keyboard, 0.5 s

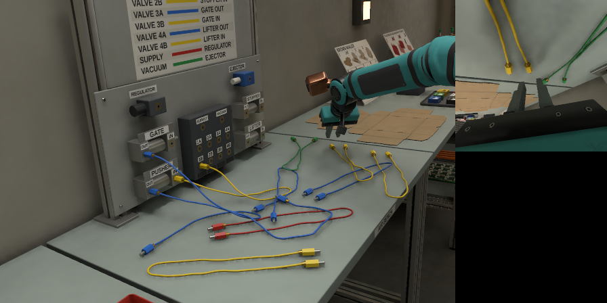R 320 416 1382, -5 78 62, -100 0 -7, 23. Camera 472, -2 31 95, 100 7 0

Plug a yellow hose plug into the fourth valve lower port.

> f34
